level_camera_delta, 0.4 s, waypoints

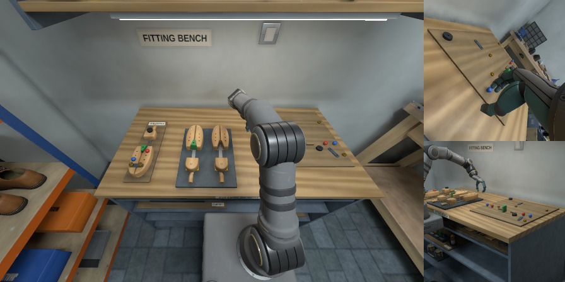R 205 512 516, 1 100 -1, 99 0 15, 39, tips 12 13 104, 18 65 105, 4 65 105. Base. Head 0 49. Camera 623, 0 76 65, 100 0 0

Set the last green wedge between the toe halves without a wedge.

R663507480501483500501t500499500i500500500m500500500
